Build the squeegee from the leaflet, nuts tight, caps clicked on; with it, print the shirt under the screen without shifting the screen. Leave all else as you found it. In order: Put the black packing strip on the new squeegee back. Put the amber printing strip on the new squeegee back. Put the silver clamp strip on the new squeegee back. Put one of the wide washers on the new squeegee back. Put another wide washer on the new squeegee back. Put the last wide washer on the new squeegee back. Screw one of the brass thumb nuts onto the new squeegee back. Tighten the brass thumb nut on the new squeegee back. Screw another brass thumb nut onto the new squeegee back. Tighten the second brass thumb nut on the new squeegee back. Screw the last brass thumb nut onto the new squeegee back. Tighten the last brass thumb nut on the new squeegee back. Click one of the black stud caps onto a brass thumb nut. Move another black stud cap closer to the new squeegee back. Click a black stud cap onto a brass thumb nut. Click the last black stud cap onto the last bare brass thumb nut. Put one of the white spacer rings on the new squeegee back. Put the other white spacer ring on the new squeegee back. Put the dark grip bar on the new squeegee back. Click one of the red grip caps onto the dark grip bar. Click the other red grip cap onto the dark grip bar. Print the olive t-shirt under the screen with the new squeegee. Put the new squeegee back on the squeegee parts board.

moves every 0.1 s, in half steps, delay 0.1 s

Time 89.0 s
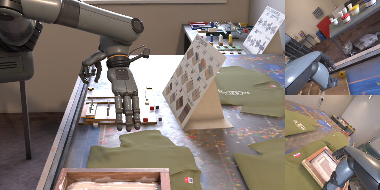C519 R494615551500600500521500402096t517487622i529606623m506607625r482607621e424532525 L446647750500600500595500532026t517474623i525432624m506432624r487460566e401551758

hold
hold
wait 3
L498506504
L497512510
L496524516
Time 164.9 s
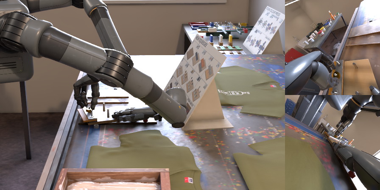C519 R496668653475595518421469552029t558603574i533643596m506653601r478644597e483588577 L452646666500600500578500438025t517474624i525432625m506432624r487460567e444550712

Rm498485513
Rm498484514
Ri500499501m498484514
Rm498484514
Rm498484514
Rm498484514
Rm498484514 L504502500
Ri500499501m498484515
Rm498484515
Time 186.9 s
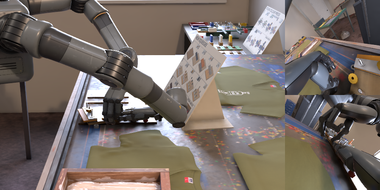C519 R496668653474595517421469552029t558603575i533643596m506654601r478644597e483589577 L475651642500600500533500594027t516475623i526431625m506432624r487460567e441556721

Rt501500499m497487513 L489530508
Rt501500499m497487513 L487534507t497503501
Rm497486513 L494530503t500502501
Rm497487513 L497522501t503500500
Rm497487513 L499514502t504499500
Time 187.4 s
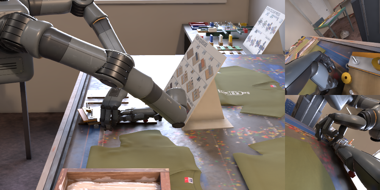C519 R496668653475595518421469552028t558603574i533643596m506653601r478644597e483589577 L473658643500600500533500594029t514477624i526431625m506432624r487460567e441561721

Ri500499501m497486513 Lt503491499i499506499m500505500
Rm497486513 L502506501t502493500i499506500
Rm497486513 Lm500505500
Rm497486513 L498506499t502493499i500505500m500505500
Rm497486512 Lt501492499i499506500m500505500
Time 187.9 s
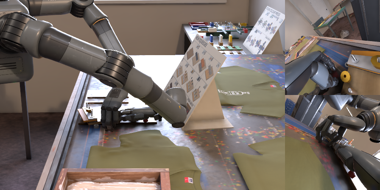C519 R496668653475595518421469552028t558603574i533643596m506653602r478644597e483589577 L474658644500600501533499594020t515474624i525437625m506438625r487460567e441561721

Rm497486512 Li499506500m500505500
Rm497487512 Lt501492499i499506500m500505500
Rm497486513 Lt502491499i499506500m500505500
Rm497485514 Lt501493500i499506500m500505500
Rm497485514 Lt501495500m500505500
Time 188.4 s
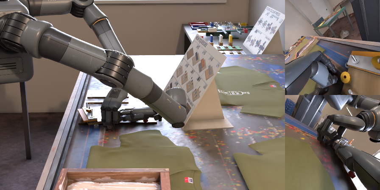C519 R496668653475595518421469553028t558603574i533643596m506653601r478644597e483589577 L473658643500600500533500594003t517465624i524446625m506445625r487460567e441561721

Rm497485514 Lt500495500i500503499
Rm497485514 Lt500494500
Ri500499501m497485514
Rm497485514 Lt501493498i500503499m500503499r500500499
Rm497485514 Lt501490496i500505498m500504498r500500497
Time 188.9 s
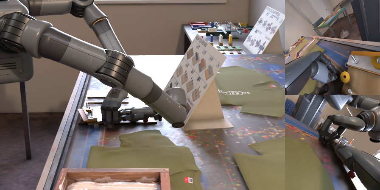C519 R496668653475595518421469552028t558603574i533642596m506652601r478644597e483589577 L473658644500600500533499594000t516461624i524449625m506449625r487460567e441561721

Ri500499502m497486514 Lt501488496i500505498m500504498
Rm497486514 Lt502485494i499506497m500505497r500500497
Rm497486514 Lt502484494i499507497m500505497r500500497
Ri500499501m497486514 Lr500500497
Ri500499502m497487513 Lr500500497
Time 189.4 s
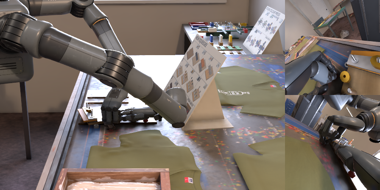C519 R496668653475595518421469552028t558603574i533643597m506653602r478644597e483589577 L473658644500600501533499594000t516459623i524450624m506452623r487460562e441561721

Rm497485513 Lt502486494i499506497r500500497
Rm497484514
Ri499496504m497485513 Lr500499498
Ri500500499m497487512 Lt501494498i500502500m500501500r500499497
Rm497487512 Lt500499500i500500501m500498501r500499498
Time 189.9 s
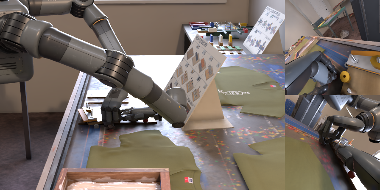C519 R496668653474595518421468552027t558603574i533641599m506651603r478644597e483589577 L473659644500600500533499594000t516459623i524449624m506452623r487459558e441561721

Ri500502497m497488511 Lt500499499r500499500
Rm497488511 Lt501493497i500503499m500502499r500500503
Rm497488511 Lt502486495i500506497m500505497r500500502
Ri500501497m497488511 Lt502485495m500506497r500499500
Rm497488511 Lt502488496i500504498m500503498r500500499
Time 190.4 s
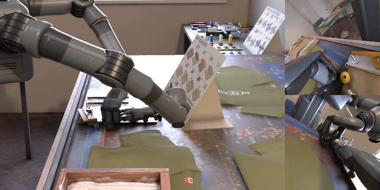C519 R496668653474595518421469553028t558603574i533643597m506653602r478644597e483589577 L473659643500600500533500594000t516459623i524450624m506451623r487458559e441561721

Rm497488512 Lt501500499i500495500m500493500r500501503
Rm497488512 Lt501512501i501485502m500486501r500501505
Ri500499501m497488512 Lt501517501i502484501m500486501r500501506
Ri500500501m497487513 Li502483501m500486502r500501505
Ri500502499m497487513 Lt500513501i501485500m500492501r500501504
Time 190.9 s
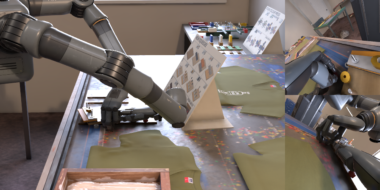C519 R496668653475595518421469553029t558603574i533643595m506654601r478644597e483589577 L473658644500600500533500594017t517471623i525437624m506436624r487459564e441561721

Ri500501499m497487513 Lt500509501i501488500
Ri500499502m497487513 Lt500508500i501492500m500497500
Rm497486513 Lm500497500
Rm497486513 Li500503500m500497500
Ri500499500m497486513 Lt500495500i500501500m500501500
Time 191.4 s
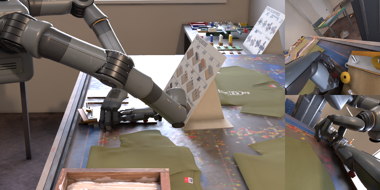C519 R496668653475595518421469553029t558603574i533643596m506653601r478644597e483589577 L473659643500600500533500594033t517479623i526426624m506431624r487460567e441561721

Ri500501499m497486513 Lt500487499i500504500m500505499r500500497
Ri500500499m497486513 Lt501480497i500506499m500508498
Ri500499501m497487513 Lt501482496r500500497
Rm497487513 Lt501490497i500505499m500503499r500500497
Rm497486513 L502502501t499512503i500501501m500494502r500500503
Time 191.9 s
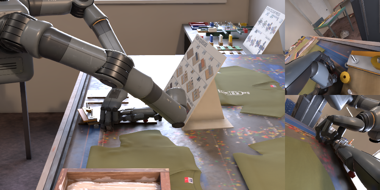C519 R496668653475595518421469553029t558603574i533643596m506653601r478644597e483589577 L473659643500600500533500594009t518460620i526431623m506438622r487460563e441561721

Rm497486513 L501498503m500493502
Rm497486513 L502486505500496500500
Rm497486513 L502468508499488502500
Ri500499501m497486513 L505456516498478504500t500502500
Rm497486513 L502472513e489470517
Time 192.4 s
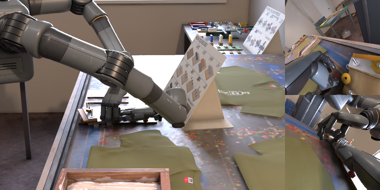C519 R496668653475595518421469552028t558603574i533643596m506653601r478644597e483589577 L473653645499600500525501597026t517474624i526431625m506432624r487460567e439556725

Rm497486513 L502492505499494502500
Ri500499501m497486513
Rm497487513
R502502501500500500500i500499502m497487513
R502500501m497486513
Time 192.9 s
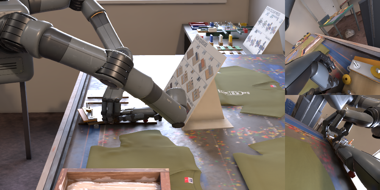C519 R496668653473595519421467552027t558603574i533642597m506651604r478644597e483589577 L473652646498600499522501598027t517475624i526431625m506432624r487460567e439555725

Ri500500501m497488511
Ri500501499m497489510
Rm497490509
Ri500502497m497491509 L501502498500502500500
Ri500502497m497490509 L502504496501506498500
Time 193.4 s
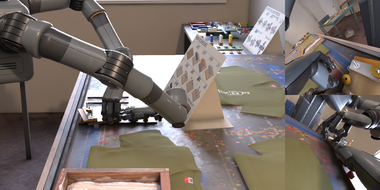C519 R496667653473594519421467552026t558603574i533642598m506649606r478644597e483589577 L473652646498600499523501597027t517475624i526431625m506432624r487460567e439555725

Ri500502498m497490509 L502488508502492501500
Ri500501498m497490508 L506458531499460506500
Rm497491508 L507448550499436511500
Rm497492507 L505464557500428512500
Ri500500501m497494505 L504484546501440510500
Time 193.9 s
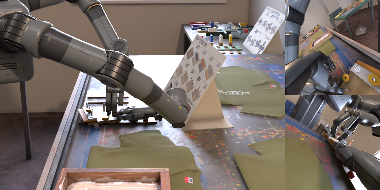C519 R496667653473594519421467552026t558603574i533643596m506649605r478644597e483589577 L474643654493600498484501599027t517475624i526431625m506432624r487460567e432545734

Ri500500501m497495505 L504496525501466507500
Rm497496504 L504502509501486503500
Ri500500499m497496504
Ri500501498m497496504
Rm497496503 L499500502500500500500
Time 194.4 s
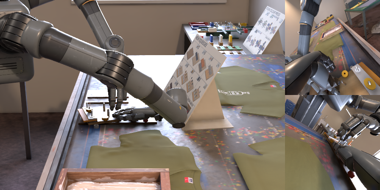C519 R496668653473595519421467552027t558603574i533642598m506651604r478644597e483589577 L475643657490599497468500595027t517475624i526431625m506432624r487460567e429543736

Ri500501498m497497503
Rm497497503
Ri500500499m497496504
Ri500501498m497497504
Ri500502497m497497504
Ri500502496m497497503
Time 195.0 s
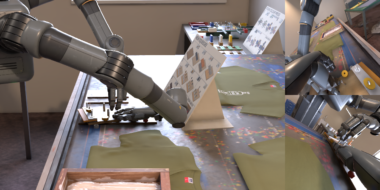C519 R496668653474595519421468552027t558603574i533641599m506652603r478644597e483589577 L475643658490599497468500595027t517475624i526431625m506432624r487460567e429543736

Ri500502496m497498502
Ri500502496m497498502
Ri500502495m497498502
Rm497498502 L498500499
Ri500501497m497498502
Ri500501500m497498502
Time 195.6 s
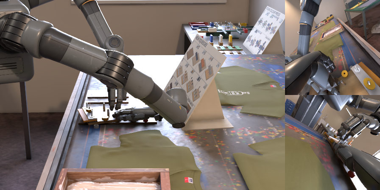C519 R496668653474595519421468552028t558603574i533643594m506652602r478644597e483589577 L475643657490599497468500595027t517475624i526431625m506432624r487460567e429543736

Ri500498504m497498502
R500502500i500499502m497498502
Rm497498503 L499500502
Rm497498503 L496504500
Rm497498503 L490510497
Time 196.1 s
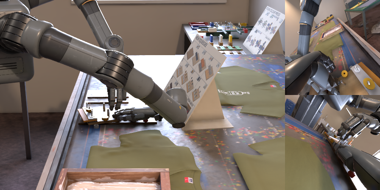C519 R496668653474595518421468552028t558603574i533643596m506653601r478644597e483589577 L474643658491599497468500595027t517475624i526431625m506432624r487460567e429543736

Rm497498502 L481520494
Rm497499502 L473528492
Rm497498502 L473530492
Rm497498502 L472542493
Rm497498502 L475550495t506499501
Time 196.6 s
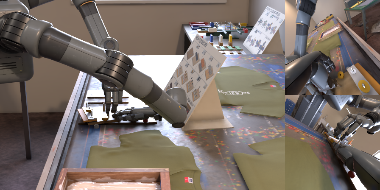C519 R496668653474595518421469552028t558603574i533643596m506653602r478644597e483589577 L471645656492600498468499595028t510476622i526431625m506432624r487460567e430543736

Rm497498502 L479556497t507498501
R504502500500500500500m497498501 L504502500500500500500
Rm497498501 Lt510497502
Rm497498502 Lt509499501
Rm497497503 Lt502501500
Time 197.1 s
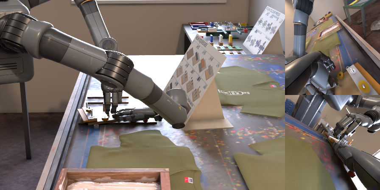C519 R496668653474595519421468552028t558603574i533643596m506653600r478644597e483589576 L471645656493600501468497595027t517475624i526431625m506432624r487460567e430541734

Rm497497503 Lt501500500
Rm497497504 L497502501497500501500
Rm497498503
Rm497497504 L502502501
Rm497499502 Lt501501501
